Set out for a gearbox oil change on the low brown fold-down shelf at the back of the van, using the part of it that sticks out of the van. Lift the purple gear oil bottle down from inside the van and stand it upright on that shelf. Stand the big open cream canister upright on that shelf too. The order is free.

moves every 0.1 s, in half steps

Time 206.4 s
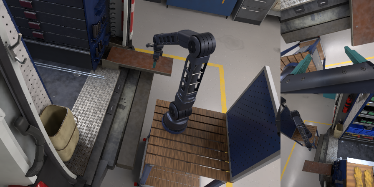C553 R561793552500600500519500598110e599664456

R500500500500500500470
R491498494500498500500
R482498483500494500500
R458496461500488500500
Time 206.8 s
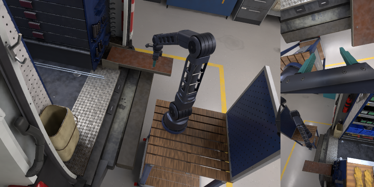C553 R560793551500600500517500599080e599664455

R434494436498482500500
R409490413498474500500
R391490394498470500500
R377490382498466500500
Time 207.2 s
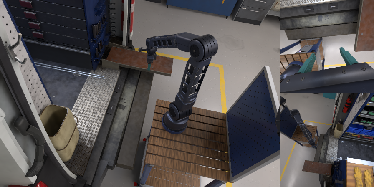C553 R548792539501600499506501600080e600664450

R372488377496464499500
R369488374496462499500
R369488374497462497500
R367490373496462499500
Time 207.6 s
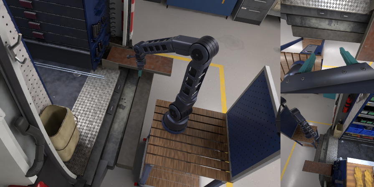C553 R528790520502600498486502599080e600663446

R369490374496462499500
R367492373496464499500
R367494373496464499500
R367496373496464499500
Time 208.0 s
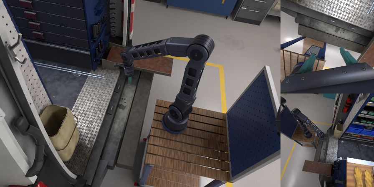C553 R505789498504600498464504593080e596664448

R367496373496462499500
R367498373496462499500
R367500373496462499500
R367500373496462499500
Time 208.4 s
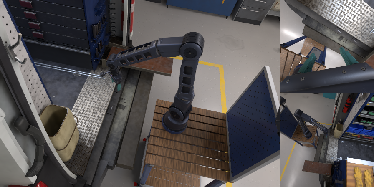C553 R484789478506600497446506584080e586665453

R367500373496462499500e408520547
R367502373496464499500
R368502376496464501500
R368502376496464501500
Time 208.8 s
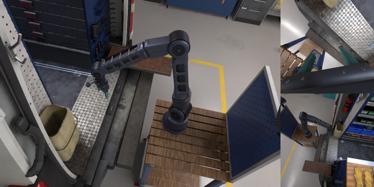C553 R463789458507600497430507571080e571668460

R369500374498462501500
R367502373498462500500
R369502374498462500500
R367502373496464499500
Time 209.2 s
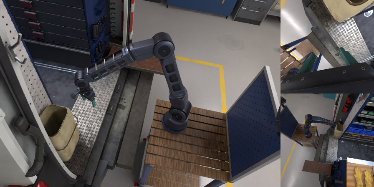C553 R442789438508600497417509555080e551676463

R369502374496464499500
R369502374496464499500
R370502376498464500500
R379502385498466500500
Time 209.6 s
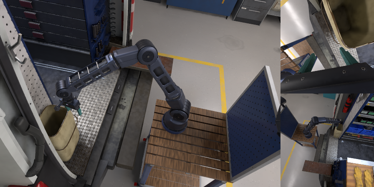C553 R422789418510599497408510537080e529687461

R392502396498470500500
R413502418498476500500
R437502439498482501500
R460502461498488501500
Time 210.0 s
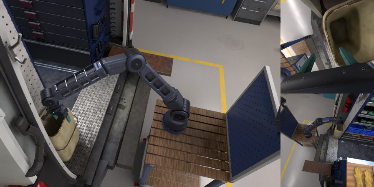C553 R408789405511599498404511525080e514698455

hold
R492500492
hold
hold
R500502500
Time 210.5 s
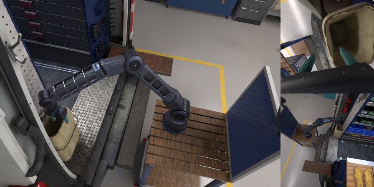C553 R407789403511599497403511523080e512700454

R501510502e496504507
R503524505500498500500e493508511
R504550509500496500500
R505574512500494500500
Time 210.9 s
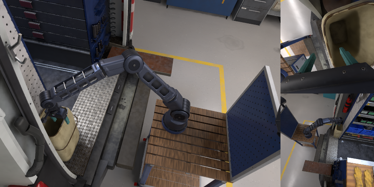C553 R407793404510599497403511522080e511701456

R510594511500494500500
R510602509500494500500
R511594505
R508580502
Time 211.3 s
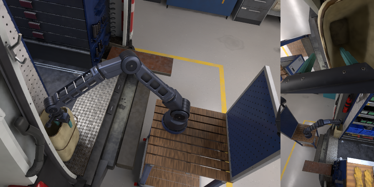C553 R408808405511599498402511519080e508704457

R506560500
R504542499
hold
R502510499
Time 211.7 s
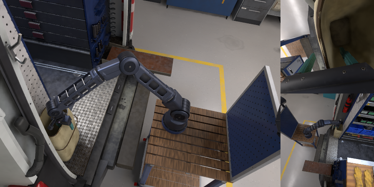C553 R409816405511599498402511519080e506706457

hold
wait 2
R500500500500500500460
R500500500500500500460
R500500500500500500460
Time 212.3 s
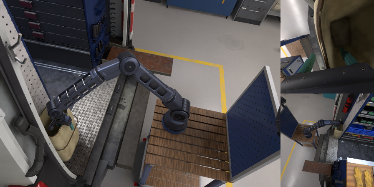C553 R409816405511599498402511519072e506707457

R500498500500500500460
R500498500500500500460
R500498500500500500468
hold
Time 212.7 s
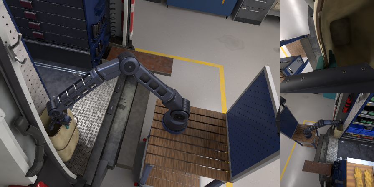C553 R409816405511599498402511519010e506707457

hold
hold
R500500500501500502500
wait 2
R500490500
R500478500
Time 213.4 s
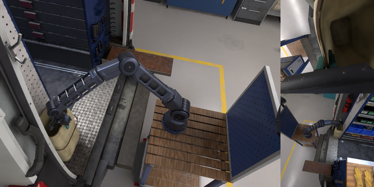C553 R409816405512599498403512519010e505707457

R502456500
R500430500502500507500
R500402500
R500374502
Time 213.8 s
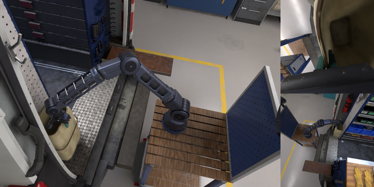C553 R410810405514599498403514519010e508704457

R501356502
R501348504502500509500
R500346506e551454501
R500346508
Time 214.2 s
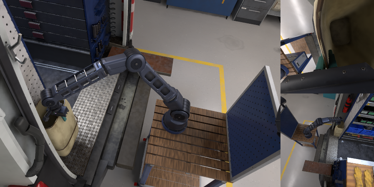C553 R410786406512599499402512518010e514698456

R500346508
R500346506
R501346504
R500346502
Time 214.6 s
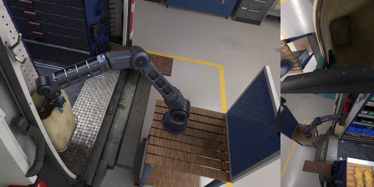C553 R411763407512599498402512518010e519694455

R500348502
R498352501
R498366501
R498386500500500508500
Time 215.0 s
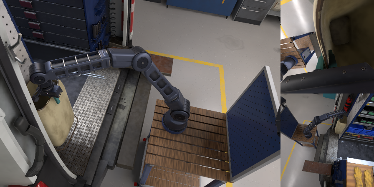C553 R411740407512599500403512519010e520692452

R498414501
R498438501
R500462500
R498478500
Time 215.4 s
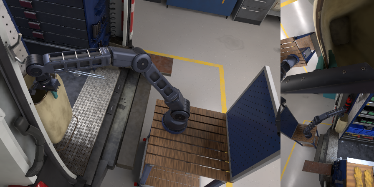C553 R411729407511599499402511519010e520692450

hold
hold
R498494500502500507500
R500494500502500509500
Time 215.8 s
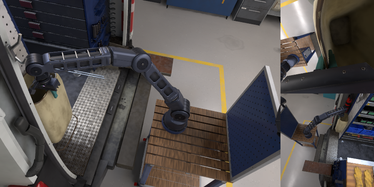C553 R411729407511599499402511519010e520692450

hold
R500492502
hold
R498492500502500509500
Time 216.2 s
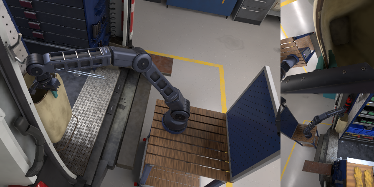C553 R411729407510599499402510519010e521692450

hold
R505492505
R512494511500502506500
R529494526501504504500
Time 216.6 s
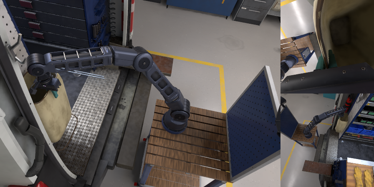C553 R411729408509600499402509519010e523691451

R547494543500506506500
R570492565503508505500
R592490585502510507500
R610492602503512505500
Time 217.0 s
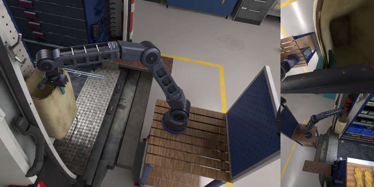C553 R419729415509600497403509521010e534683456

R624492614503516505500
R628496621503518505500
R627498627503520505500
R623504634505522505500
